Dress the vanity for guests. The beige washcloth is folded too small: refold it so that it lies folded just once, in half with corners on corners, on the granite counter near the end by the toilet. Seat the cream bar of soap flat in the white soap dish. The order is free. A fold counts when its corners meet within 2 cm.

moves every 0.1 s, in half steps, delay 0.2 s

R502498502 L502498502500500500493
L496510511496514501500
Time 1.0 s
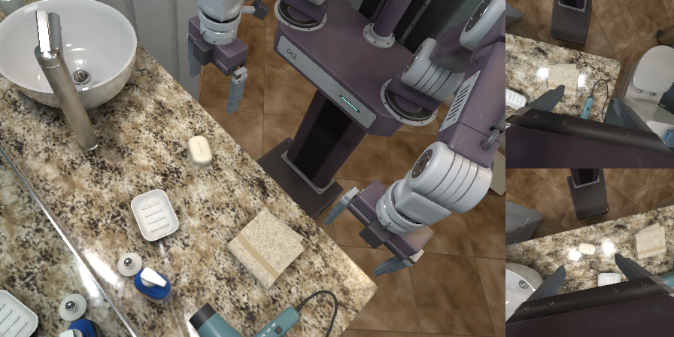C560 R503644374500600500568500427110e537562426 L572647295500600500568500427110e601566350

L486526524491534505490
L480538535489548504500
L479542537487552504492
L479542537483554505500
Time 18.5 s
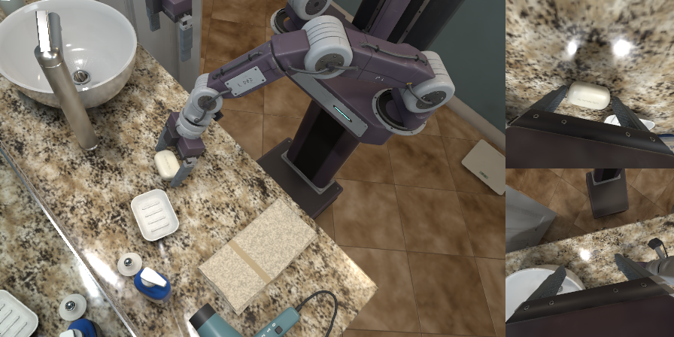C560 R475655417500600500568500427110e530569444 L476707360465592482545500411088e554611380

hold
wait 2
L503468494
L502442486
L502432478
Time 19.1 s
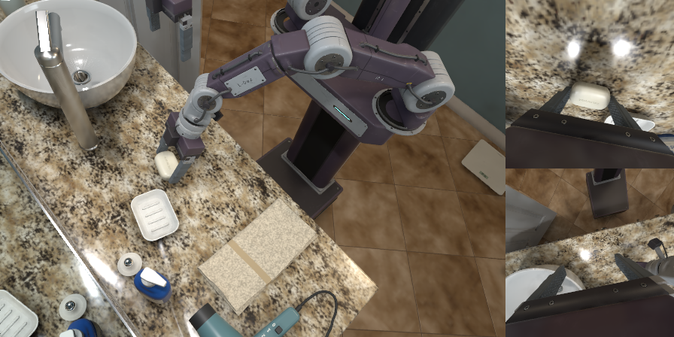C560 R475655417500600500568500427110e530569444 L476707360465592482545499411082e555610380

L501442470
L497454449
L494468428500498502500
L493482410499496504500
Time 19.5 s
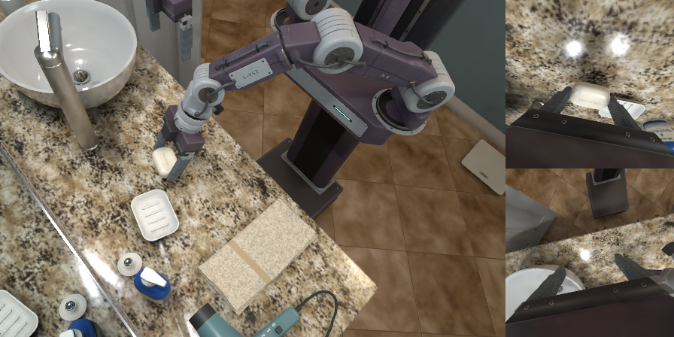C560 R475654417500600500568500427110e530569444 L476694355465592482545500411082e557605377

L494494404497496506500
L495506412497496504500
L497516424497496504500
L498526441
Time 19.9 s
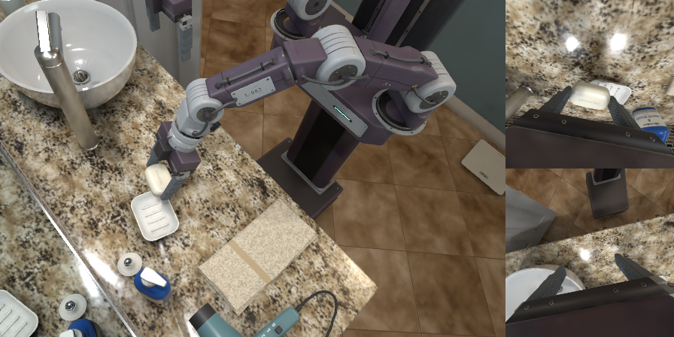C560 R475655417500600500568500427110e530569444 L474692337464591481547500412082e557611367

L499530457
L500522478
hold
hold
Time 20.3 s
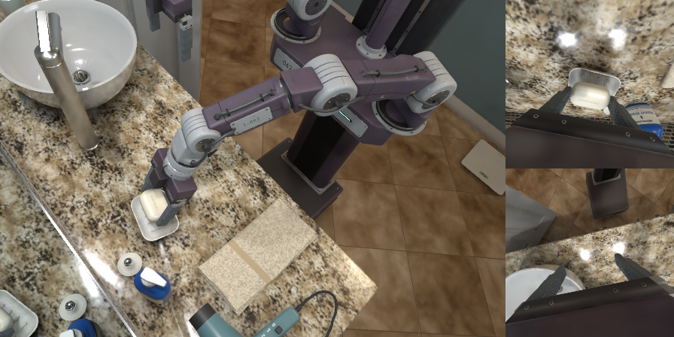C560 R475655417500600500568500427110e530569444 L473698326463591480548500413082e556621363

hold
hold
hold
L502514500
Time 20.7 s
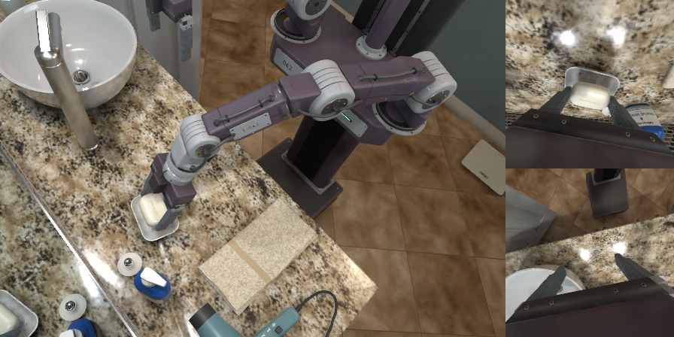C560 R475654417500600500568500427110e530569444 L473698325463591479548500413082e556621363

L502528500
L502530500
L504522501
L504510501
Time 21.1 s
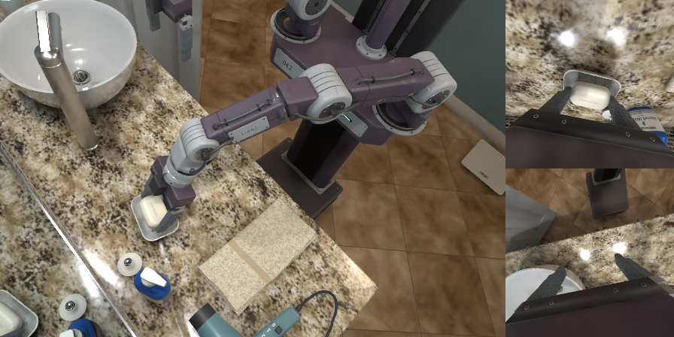C560 R475655417500600500568500427110e530569444 L473703325463591479548500413082e556625362

hold
hold
L504498501
hold
L504498501500500500510
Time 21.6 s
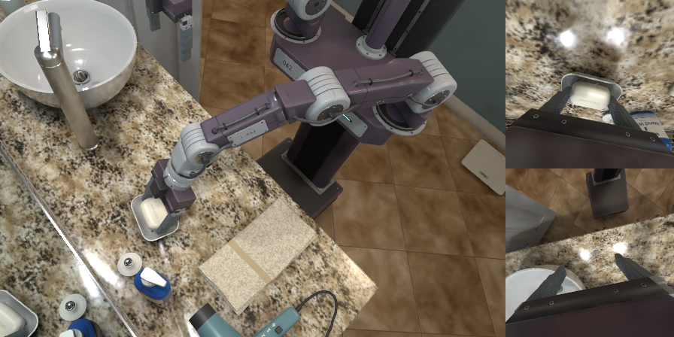C560 R475655417500600500568500427110e530569444 L473704325463591479548500413082e556625362

L504498501500500500506
hold
hold
hold
L502498500
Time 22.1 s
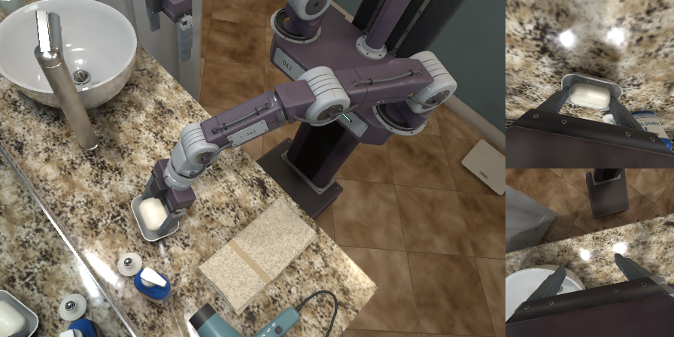C560 R475655417500600500568500427110e530569444 L473704325463591479548500413088e556625362

hold
hold
L508484503
L519460509
